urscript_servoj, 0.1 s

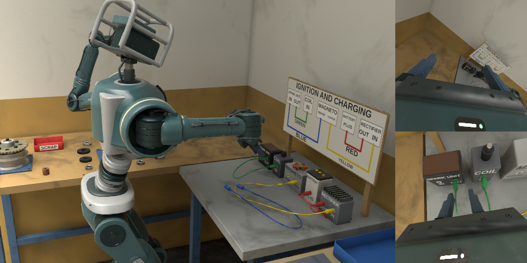R joints 90 7 -104 83 -127 67 82, 575 43 88, 60 7 -80, 11 -99 0, 34. L joints 124 130 -39 132 123 -87 -143, 172 415 463, 96 -5 -29, 7 -91 41, 110. Torso joints 408. Base. Camera -214 -1315 732, 33 88 -34, 94 -34 3
servoj([1.5626, 0.1253, -1.8120, 1.4493, -2.2080, 1.1623, 1.4275]) # right
rq_move(177) # right
servoj([2.1646, 2.2659, -0.6734, 2.3037, 2.1522, -1.5157, -2.4947]) # left
rq_move(0) # left
set_torso([0.408])
set_base([0.000, 0.000, 0.0000])

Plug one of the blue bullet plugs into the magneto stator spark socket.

servoj([1.5878, 0.2433, -1.8108, 1.5868, -2.1948, 1.0773, 1.2952]) # right
servoj([2.1638, 2.2654, -0.6717, 2.3035, 2.1522, -1.5163, -2.4940]) # left
